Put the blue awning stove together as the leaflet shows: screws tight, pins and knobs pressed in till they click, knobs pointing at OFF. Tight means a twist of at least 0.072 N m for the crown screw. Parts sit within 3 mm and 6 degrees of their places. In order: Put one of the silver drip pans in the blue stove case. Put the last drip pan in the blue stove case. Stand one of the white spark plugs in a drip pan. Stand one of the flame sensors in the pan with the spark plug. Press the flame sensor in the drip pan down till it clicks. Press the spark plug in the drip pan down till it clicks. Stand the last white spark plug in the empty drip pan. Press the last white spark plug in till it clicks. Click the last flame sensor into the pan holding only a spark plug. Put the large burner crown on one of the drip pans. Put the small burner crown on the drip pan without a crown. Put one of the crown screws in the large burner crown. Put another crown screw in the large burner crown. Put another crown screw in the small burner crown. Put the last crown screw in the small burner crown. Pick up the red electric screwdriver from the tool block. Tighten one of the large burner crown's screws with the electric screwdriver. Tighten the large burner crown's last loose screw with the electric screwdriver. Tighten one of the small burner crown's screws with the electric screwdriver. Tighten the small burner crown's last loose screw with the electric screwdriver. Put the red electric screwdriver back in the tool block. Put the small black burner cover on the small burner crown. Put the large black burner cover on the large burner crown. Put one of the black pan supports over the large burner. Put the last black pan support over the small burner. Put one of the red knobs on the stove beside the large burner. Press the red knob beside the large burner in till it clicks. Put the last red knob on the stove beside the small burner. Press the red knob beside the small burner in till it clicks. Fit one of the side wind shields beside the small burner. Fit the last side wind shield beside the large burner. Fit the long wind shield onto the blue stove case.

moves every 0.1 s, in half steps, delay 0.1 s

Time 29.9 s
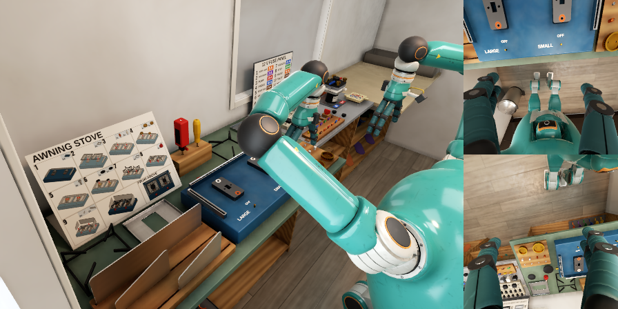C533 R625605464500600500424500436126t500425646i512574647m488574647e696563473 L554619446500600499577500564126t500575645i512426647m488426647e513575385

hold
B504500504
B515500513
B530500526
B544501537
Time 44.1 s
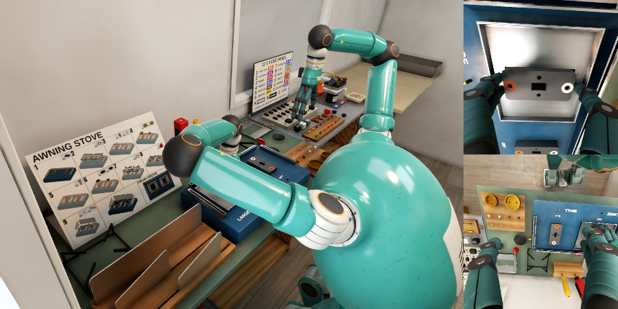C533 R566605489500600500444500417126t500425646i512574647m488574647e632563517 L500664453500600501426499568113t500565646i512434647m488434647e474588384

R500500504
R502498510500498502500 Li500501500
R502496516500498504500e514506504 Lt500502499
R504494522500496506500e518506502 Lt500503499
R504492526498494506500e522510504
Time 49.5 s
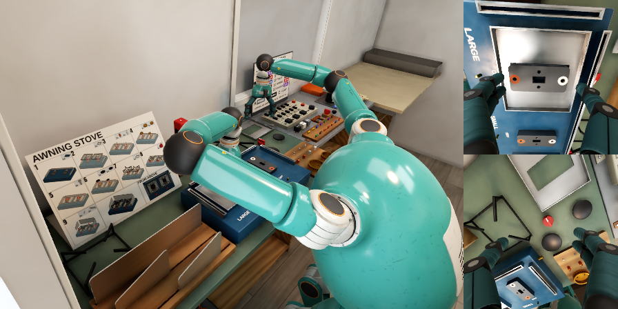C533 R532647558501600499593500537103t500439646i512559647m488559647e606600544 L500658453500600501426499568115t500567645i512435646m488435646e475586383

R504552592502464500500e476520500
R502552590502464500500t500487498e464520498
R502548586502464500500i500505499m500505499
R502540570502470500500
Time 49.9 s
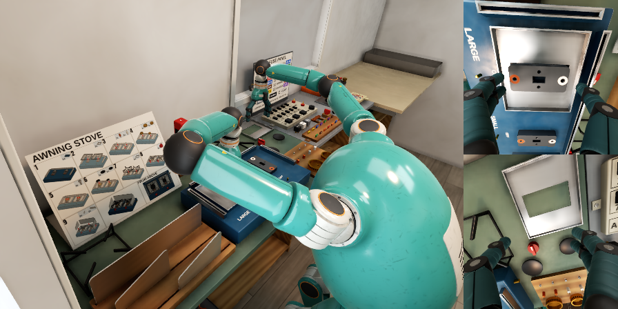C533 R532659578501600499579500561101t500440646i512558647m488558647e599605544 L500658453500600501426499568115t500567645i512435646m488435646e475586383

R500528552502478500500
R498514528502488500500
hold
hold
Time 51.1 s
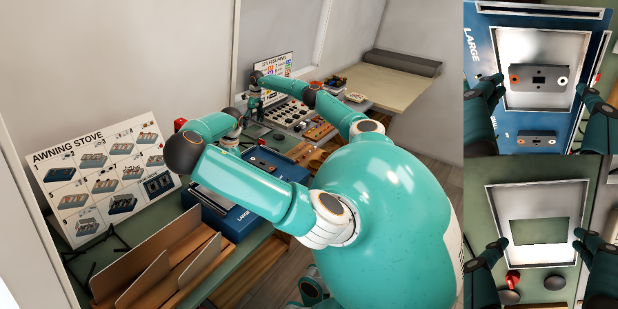C533 R528676590501600500565500576104t500439645i512560647m488560647e585615541 L500658453500600501426499568115t500567645i512435646m488435646e475586383

R500520500
hold
hold
Rt500496500i500504500m500504500
Rt500490500i500510500m500510500
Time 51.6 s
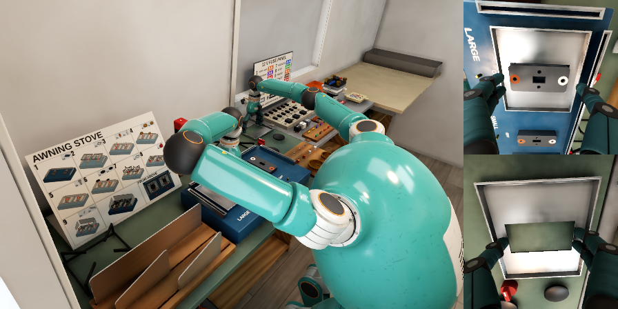C533 R528681590500600500565500576104t500439645i512560647m488560647e585617541 L500658453500600501426499568115t500567645i512435646m488435646e475586383

hold
hold
Rt500495499i500504499m500504499
Rt500494499i500505499m500505499
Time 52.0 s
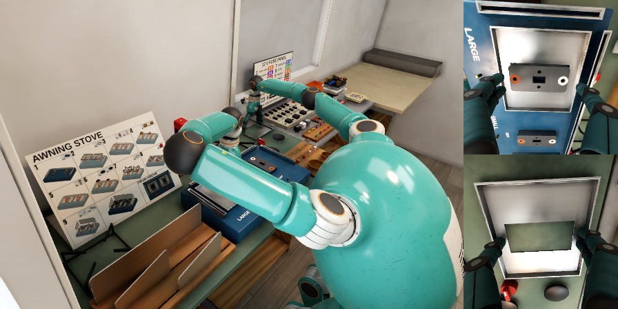C533 R528681590500600500565500576116t500433646i512567648m488566648e585617541 L500658453500600501426499568115t500567645i512435646m488435646e475586383

Rt500493498i500506498m500506498
Rt500492498m500507498
Rt500491497i500507497m500508497
Ri500508497
Rt500490496i500509497m500509497
Rt500489496i500510497m500510497
Rt500488495m500511496
R500498500i500511496m500511496
R500480492500504500500t500487495m500512496
R500456478500510500500i500512496m500513495
R500436454500520500500i500512496
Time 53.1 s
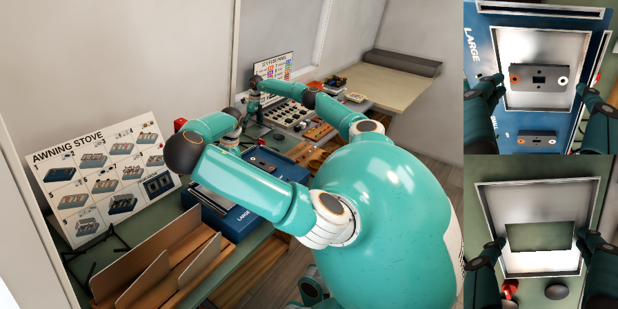C533 R528679589500600500566500575117t500433647i512567648m488567648e586616541 L500658453500600501426499568115t500567645i512435646m488435646e475586383

R502428432500530500500i500513496m500513495
R504424422498534502500i500513495m500514495
R502424420498536502500m500514494
R502424420498536500500t500485494i500514494m500514494
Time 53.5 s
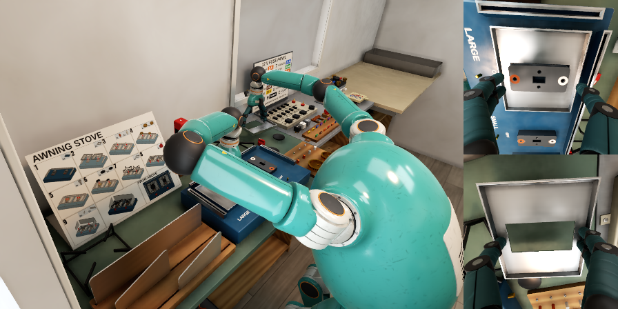C533 R529664576500600500579500561117t500434647i512568648m488568648e597608544 L500658453500600501426499568115t500567645i512435646m488435646e475586383

R502424420498536500500m500514494
R502424420498536500500t500484494i500514494m500515494
R502426418498534500500e510466494
R502432414498536500500t500483494e508464492
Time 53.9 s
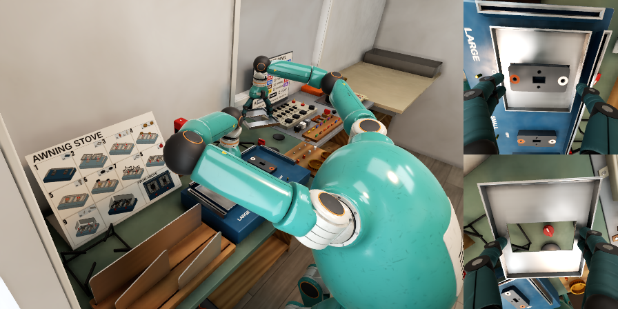C533 R530647559500600501593500537117t500436647i512569647m488569647e603600544 L500658453500600501426499568115t500567645i512435646m488435646e475586383

R502444408496536500500i500513494
R502460400496538500500i500514494m500515494
R502474396498538500500t500482494
R503486392498536500500t500482493
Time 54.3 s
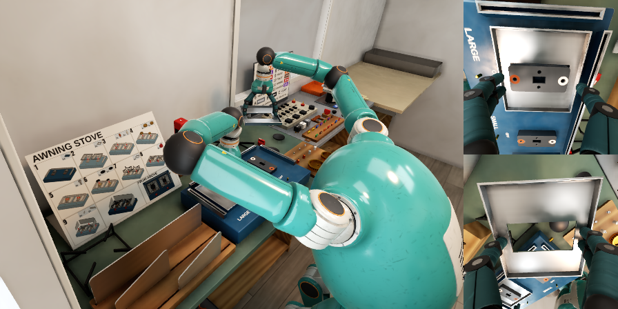C533 R531635539500600500599500511117t500436647i512570647m488569647e605594542 L500658453500600501426499568115t500567645i512435646m488435646e475586383

R505494390498534500500i500514493m500515493
R503498388498536500500t500481493e480484492
R503500390498536500500e472478488
R502506396498536498500i500514494
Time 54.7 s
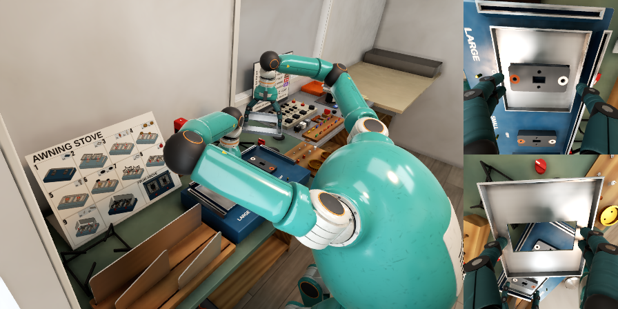C533 R532633515500600501599500483117t500436647i512570646m488570647e602591541 L500658453500600501426499568115t500567645i512435646m488435646e475586383

R502514402498536498500
R502534422498536500500
R502556442498536500500i500514495
R502578468498536500500t500480493m500516494
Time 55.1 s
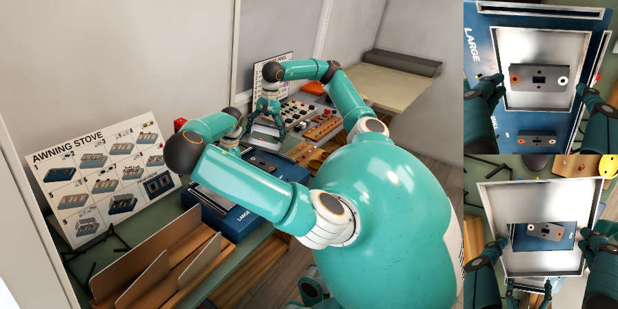C533 R534637494500600501591500457117t500436647i512570646m488570647e595589538 L500658453500600501426499568115t500567645i512435646m488435646e475586383

R500590486500534500500
R500580496500528500500e494522506
R500560500500520500500m500516493
R500530500500510500500i500515494
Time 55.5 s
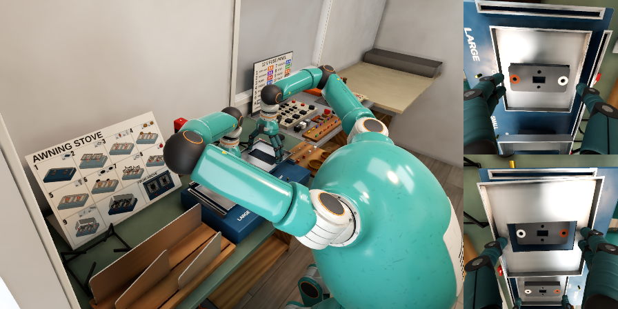C533 R534655490500600500577500436117t500436647i512570647m488570647e591594539 L500658453500600501426499568115t500567645i512435646m488435646e475586383

Rt500479492
Rm500516492
hold
hold
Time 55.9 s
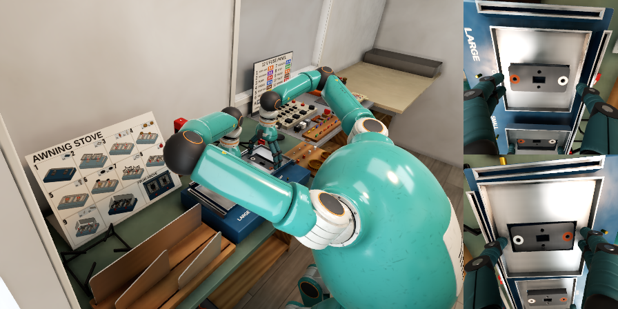C533 R534659490500600500574500433117t500436647i512570647m488570647e591595539 L500658453500600501426499568115t500567645i512435646m488435646e475586383

hold
R498502496500496502500t500478492
R496506492498494502500
R498510494m500517493
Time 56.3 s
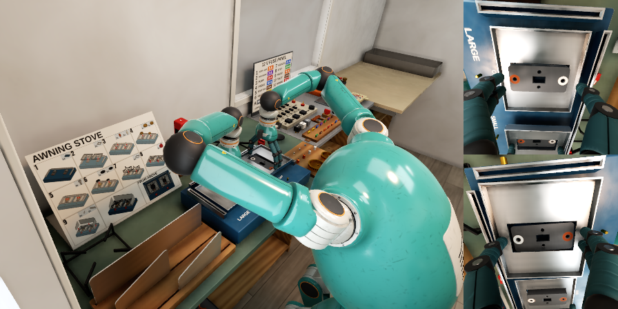C533 R534659489500600500575500434117t500436647i512570647m488570647e591595540 L500658453500600501426499568115t500567645i512435646m488435646e475586383

R500512498500498500500t500478491
hold
R500502500t500477491
Ri500516493
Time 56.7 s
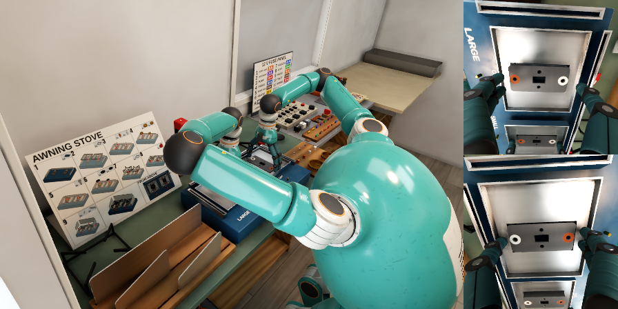C533 R534662488499600499577500436117t500436647i512570647m488570647e590596540 L500658453500600501426499568115t500567645i512435646m488435646e475586383

Rt500477491
R500502500m500518492
R500510500
R500516500
R500510500t500476491
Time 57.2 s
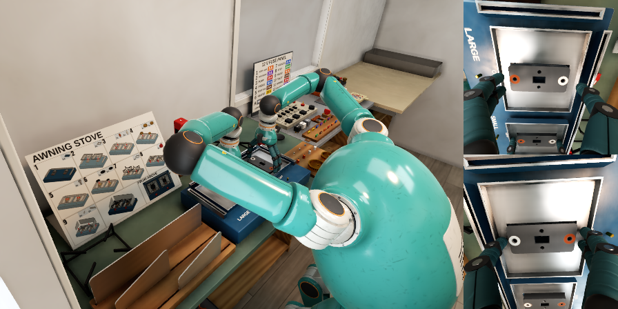C533 R533663488499600499576500436117t500436647i512570647m488570647e590597540 L500658453500600501426499568115t500567645i512435646m488435646e475586383

hold
R500500500t500476490
hold
Rt500488495i500505496m500506496
Rt500495498i500498499m500499499
Rt500502501i500497501m500497501
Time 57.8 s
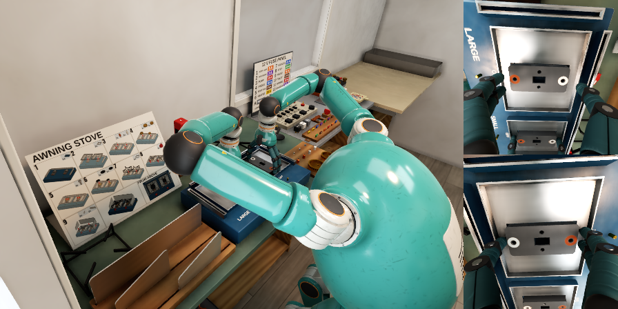C533 R533664488500600499576500436117t500435646i512569647m488569647e589598540 L500658453500600501426499568115t500567645i512435646m488435646e475586383

Rt500519503i500485504m500485504
Rt500531502i500476504m500476504
Rt500524501i500481503m500481503
Rt500515501i500488502m500488502
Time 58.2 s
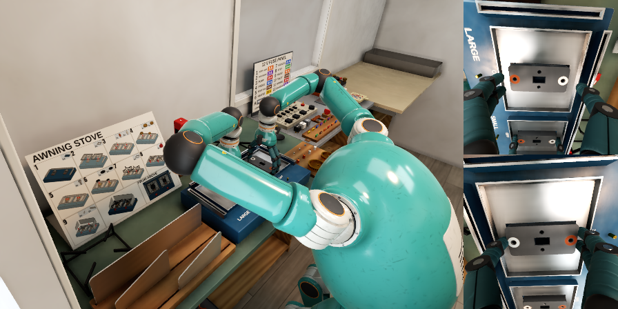C533 R533664488499600499576500436106t500440647i512564648m488563648e589598540 L500658453500600501426499568115t500567645i512435646m488435646e475586383

Rt500511501i500491502m500491502
Rt500508500i500493501m500493501
R500498500t500504500i500497500m500497500 L496498498500498500500
R500480500t500501500i500499500m500499500 L478486490500490500500
R502460504500498500500t500501500i500501500m500501500 L458476478500480500500e500486464
R506450526500490502500i500499500m500499500 L436478464500470500500
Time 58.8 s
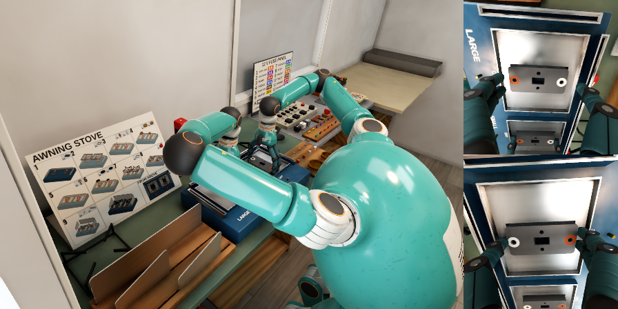C533 R534663488499600499576500436108t500439647i512564648m488564648e590597540 L498657452500600501424499565115t500567645i512435646m488435646e474585381

R510452550500480500500t500493499i500502499m500502499 L418484456500464500500
R512456564500474500500 L410490454500464500500
R512460564500472500500 L408492452500464500500
R512470552500478500500t500498499 L406492452500462502500
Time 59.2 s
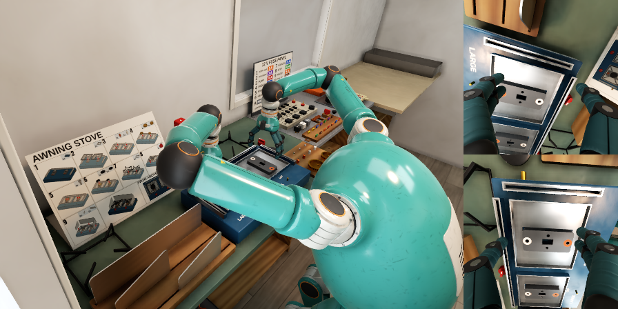C533 R535652498499600499584501446112t500435646i512565647m488565647e598594541 L481653444500600501411499545115t500567645i512435646m488435646e473585368

R508480536500486500500 L408492452498462502500e502504456
R504490520500492500500 L410492452498462500500e504500466
L408490454500462500500
L408490454500464502500
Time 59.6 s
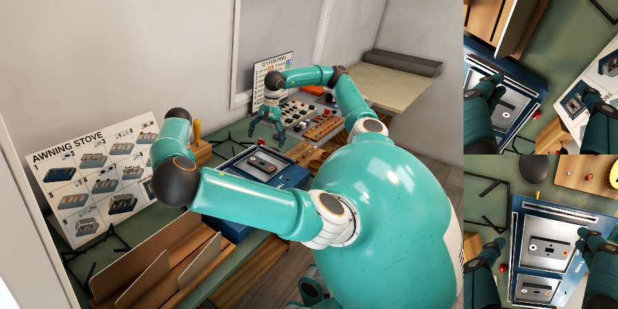C533 R537647506499600499590500457115t500433645i512566647m488565647e605594542 L461651433499600501401499517115t500567645i512435646m488435646e474586358

L408492452500464502500
L408492452500462500500
L408492452500462500500
L410492452498464502500
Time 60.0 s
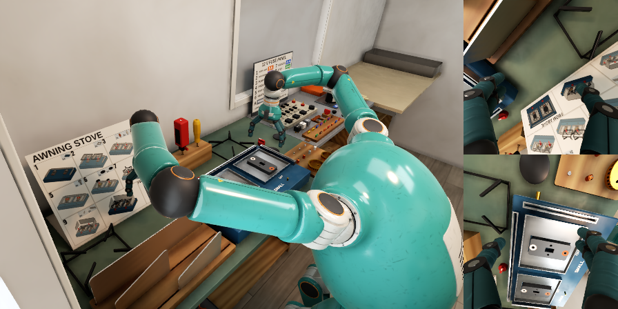C533 R537647506499600499590501457115t500433645i512566647m488565647e605594542 L438648421499600501401500485115t500567645i512435646m488435646e473589354

L416494456498466502500
L428494464500470502500e496502516
L446494472500478502500e498500514
L472496486500488502500e498500510
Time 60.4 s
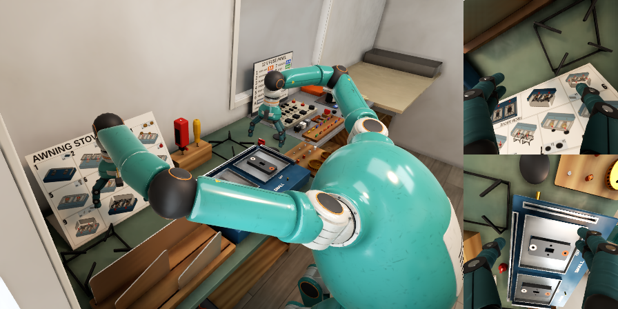C533 R537647506499600499590501457115t500433645i512566647m488565647e605594542 L422647413499600500407499463115t500567645i512435646m488435646e472590356

hold
hold
hold
L500500500 B499500499
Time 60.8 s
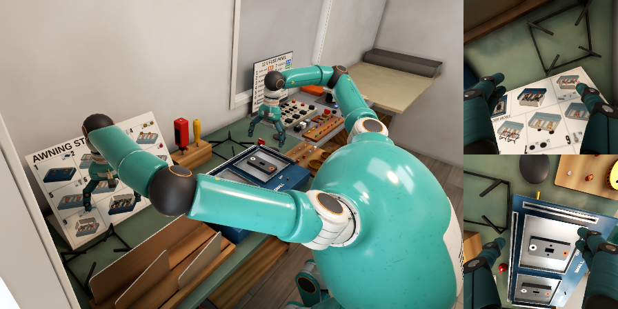C533 R537647506499600499590500457115t500433645i512566647m488565647e604594542 L418647411498600500409499458115t500567645i512435646m488435646e472591358

B495500490
B489501473
B482502456
B476502444
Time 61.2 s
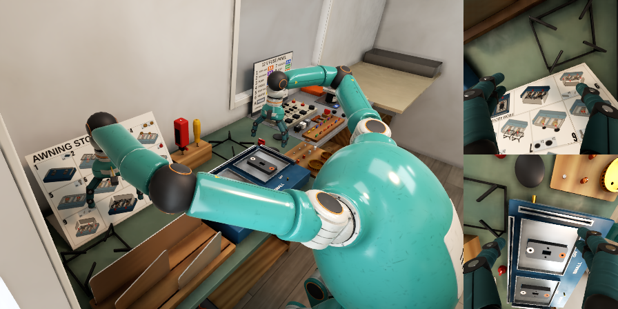C533 R542647507499600499589500454115t500433645i512566647m488565647e611594540 L420647417498600500408499462115t500567645i512435646m488435646e472591361

B473502439
B475502442
B479502451
B485501465
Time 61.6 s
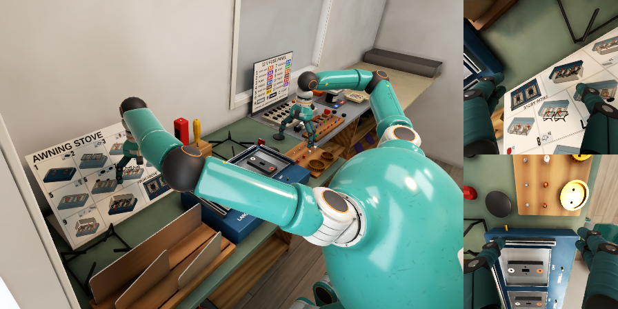C533 R570647508498600499579501439115t500433645i512566647m488565647e643594529 L434647441498600500402498479115t500567645i512435646m488435646e475590377

B493500484
R498500502
R496502504500500498500
R498500502
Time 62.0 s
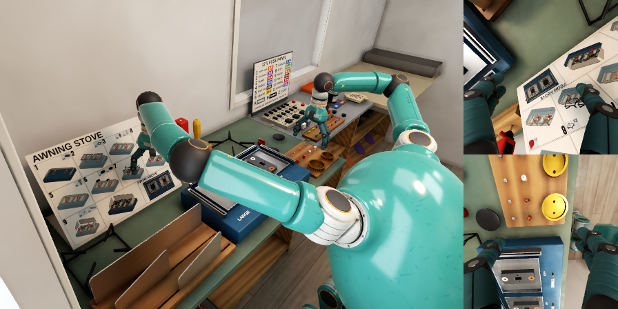C533 R580647508498600499575501434115t500433645i512566647m488565647e655594523 L440647449498600501401498485115t500567645i512435646m488435646e477590382

hold
hold
hold
hold
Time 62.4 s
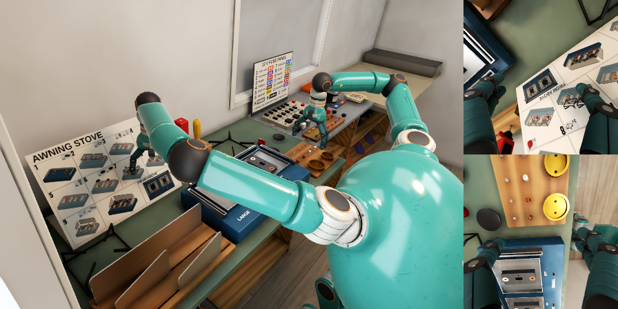C533 R580647508499600499575500434115t500433645i512566647m488565647e654594524 L440647449498600501401498485115t500567645i512435646m488435646e477590382

R512512518t500508500i500494500m500494500
R526526538t500513500i500489500m500489500
R540538558i500489500m500489500
R548544570t500507500i500489500m500489500
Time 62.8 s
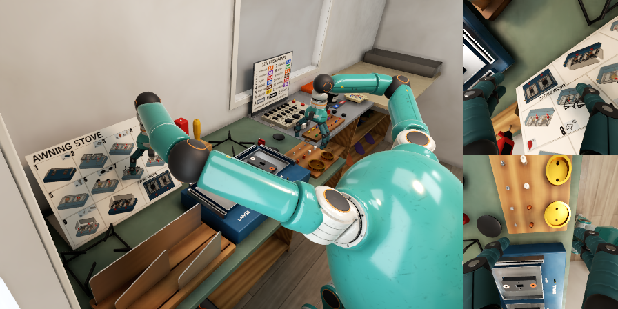C533 R583651513499600499575500434099t500442645i512558647m488558647e658595524 L440647449498600501401499485115t500567645i512435646m488435646e477590382

R552548574502500498500t500504500i500489500m500489500
R550546574t500504500i500489500m500489500
R550546574t500506500i500489500m500489500
R548544570502502500500t500507500i500488500m500489500
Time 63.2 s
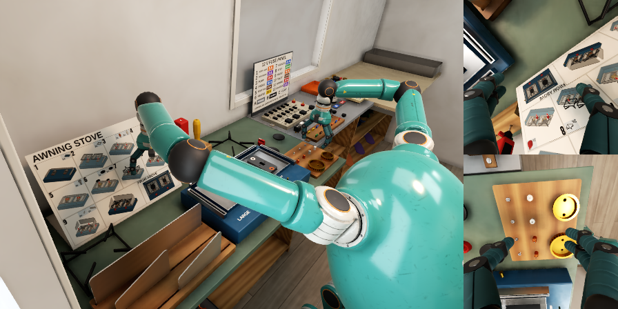C533 R594661530500600499575500434080t500448645i512546647m488545647e668599522 L440647449498600501401499485115t500567645i512435646m488435646e477590382

R540538556t500508500i500488500m500488500
R528526540t500509500i500488500m500488500
R514512522t500509500i500488500m500488500
Rt500511500i500488500m500487500
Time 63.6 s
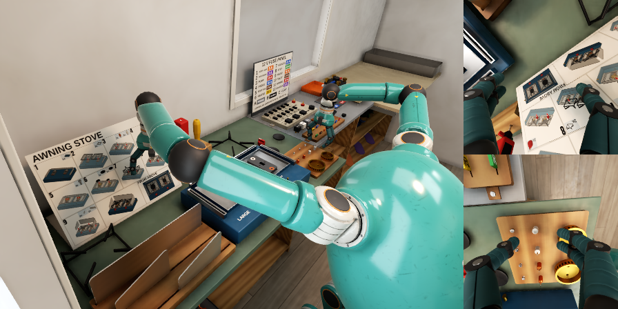C533 R601668541500600499574500433057t500458645i512532647m488532647e674602520 L440647449498600501401498485115t500567645i512435646m488435646e477590382

Rt500512500i500487500m500487500
Rt500512500i500494500m500494500
Rt500512500i500494500m500494500
Rt500512500
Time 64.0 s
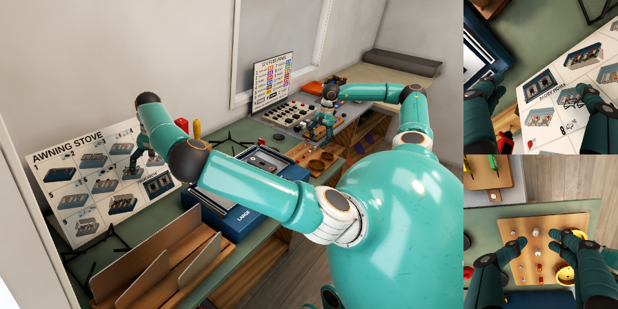C533 R601668541500600500575500433032t500471646i512520647m488520647e674602520 L440647449498600501401498485115t500567645i512435646m488435646e477590382

Rt500508498i500491498m500491498
Rt500502500i500498500m500499500
Rt500506498i500496498m500496498
Rt500502501i500503501m500503501
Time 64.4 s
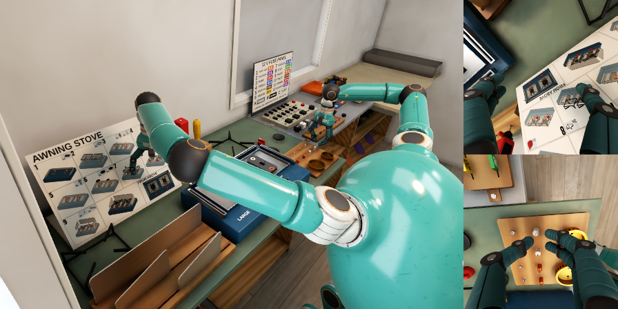C533 R601668541500600500575500433018t500480645i512515646m488515646e674602520 L440647449498600501401498485115t500567645i512435646m488435646e477590382

hold
Rt500499501i500503501m500503501
hold
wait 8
R488518500500498498500e486500506
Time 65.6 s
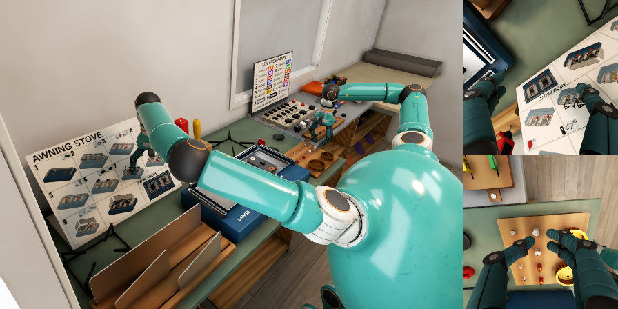C533 R601668541500600500575500433018t500482645i512517647m488517647e674602520 L440647449498600501401498485115t500567645i512435646m488435646e477590382

R476534500500496498500
R480538502502496500500
R494534502
R500520500
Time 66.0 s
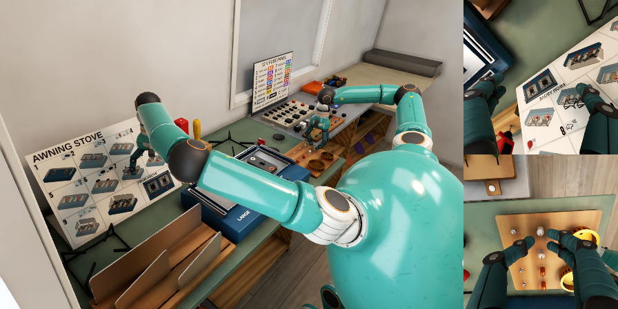C533 R597674541500600500576500435018t500482645i512517647m488517647e670603522 L440647449498600501401499485115t500567645i512435646m488435646e477591382

hold
hold
hold
Rt500505500i500495500m500494500
hold
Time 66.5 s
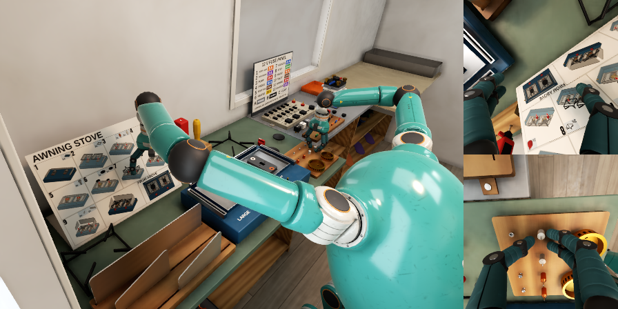C533 R597677541500600500576500435018t500482645i512517647m488517647e670604522 L440647449498600501401498485115t500567645i512435646m488435646e477591382

Rt500505500i500495500m500494500
Rt500505500i500494500m500494500
Rt500505500i500494500m500494500
Rt500505500i500499500m500494500
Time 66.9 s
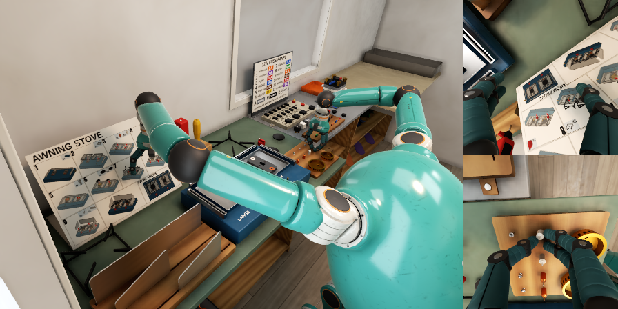C533 R597676541500600500576500435006t500488646i512512647m488510647e670604522 L440647449498600501401498485115t500567645i512435646m488435646e477591382

Rt500502499i500497499m500498499
Rt500503498i500495497m500498498
Ri500493497
Rt500505498i500492497m500497499
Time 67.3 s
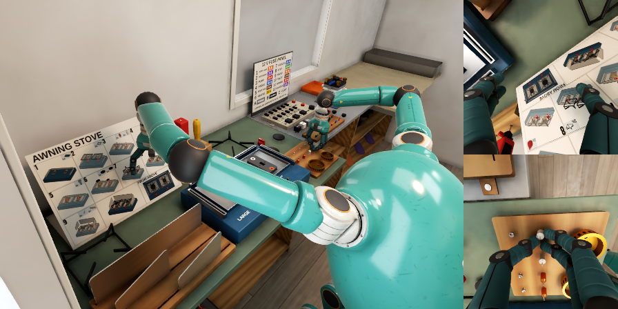C533 R598676541500600500576500435002t500489645i512511647m488505645e670604522 L440647449498600501401498485115t500567645i512435646m488435646e477591382

Ri500493498m500498500
hold
hold
R500488500
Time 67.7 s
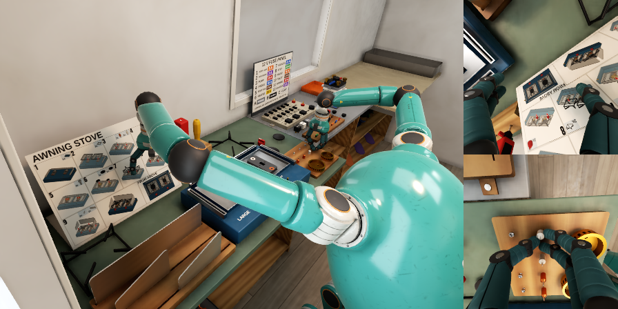C533 R598677541500600500576500435000t500490645i512512647m488504645e670604522 L440647449498600501401498485115t500567645i512435646m488435646e477591382

R500478500
R500482500
hold
hold
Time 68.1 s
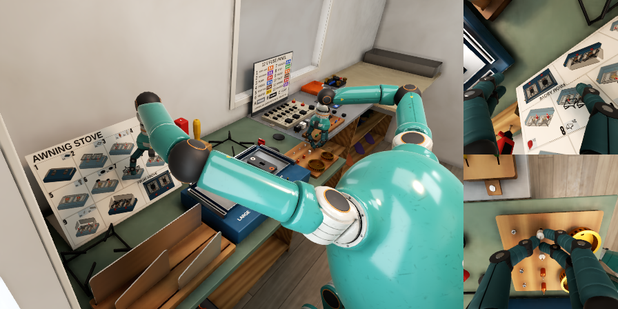C533 R598673541500600501576500435000t500490645i512511647m488503645e670603522 L440647449498600501401498485115t500567645i512435646m488435646e477591382

hold
R498474498498504500500t500509496i500488495m500496498
R498448498498508500500t500516492i500482492m500490495
R496424496498516500500t500521489i500478490m500486493
R486412490498526498500i500477489
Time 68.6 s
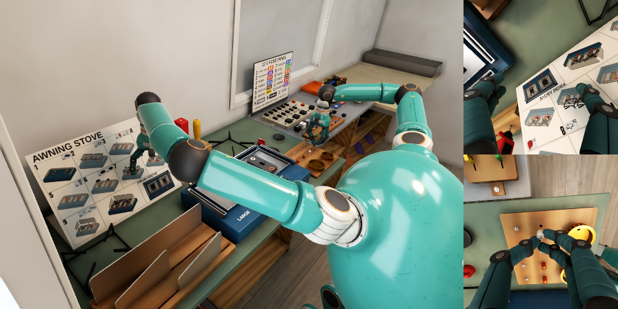C533 R597668541500600500574500433000t500492644i512511647m488501644e670602521 L440647449498600501401498485115t500567645i512435646m488435646e477591382

R460428472498530498500t500513494i500481492m500494497e466476506
R432456450498530500500t500514493i500480491m500494497
R418480438498530500500t500512494i500481491m500495497
R414494436496528498500t500507497i500486494m500499499
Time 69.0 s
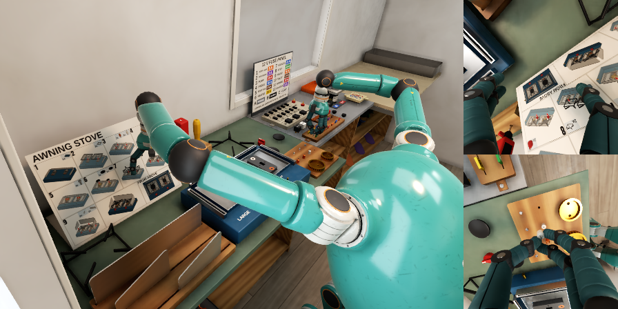C533 R589653535500600499559499419000t500493644i512511648m488499644e664597523 L440647449498600501401498485115t500567645i512435646m488435646e477591382

R412500436496526500500t500506497
R412500436498526500500m500499499
R414500436498526500500t500507497e412492502
R414500438498526500500e414490496
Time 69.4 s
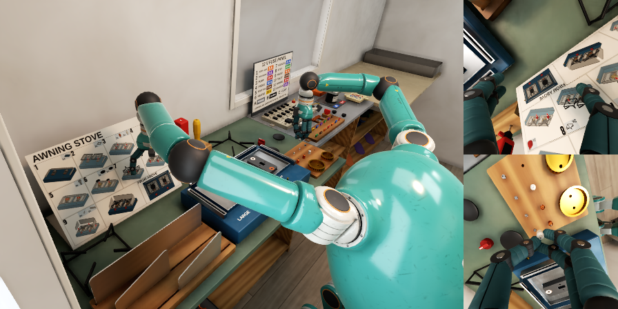C533 R568652518501600496539496408000t500492645i512511648m488500644e641597526 L440647449498600501401498485115t500567645i512435646m488435646e477590382

R412500436498528500500e410490490
R412500434498528502500
R414500436498526502500
R414500436498526500500
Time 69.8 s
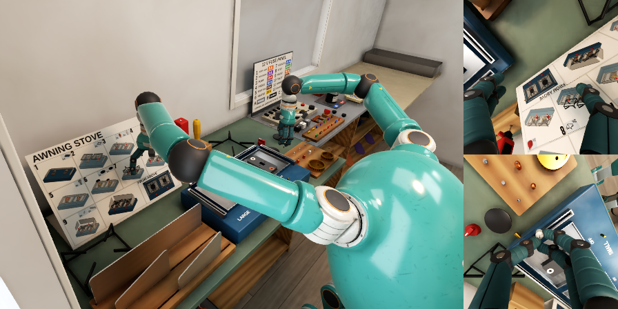C533 R552652506500600495521495402000t500492645i512510647m488500644e626595524 L440647449498600501401498485115t500567645i512435646m488435646e477590382

R412498436498526500500
R412498436498526502500
R414500436498526502500
R414500436498528502500
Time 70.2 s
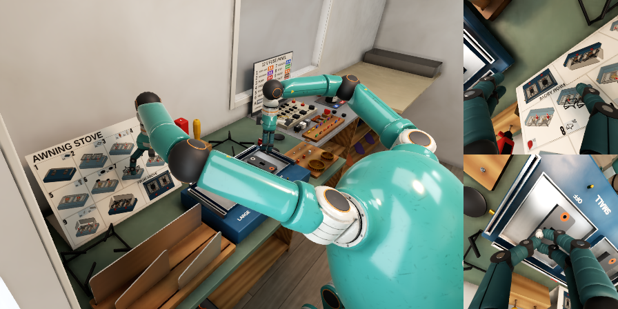C533 R533652491500600493501493400000t500492645i512510647m488500644e606595516 L440647449498600501401498485115t500567645i512435646m488435646e477590382

R414500436498528502500
R412498436498526502500
R414498438500526502500t500509496i500487494m500498499
R414498436500526502500t500511495i500485493m500496498
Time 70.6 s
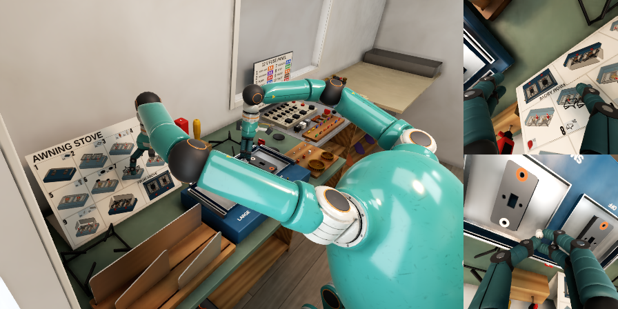C533 R514652477498600492481492402000t500492645i512510647m488500644e588596504 L440647449498600501401498485115t500567645i512435646m488435646e477590382

R418500438498524502500t500513494i500483492m500494497
R426504446498522502500t500515493i500481491m500493497
R442510458498518502500t500516492i500480490m500491496
R460516472500514502500t500518490i500478488m500490494
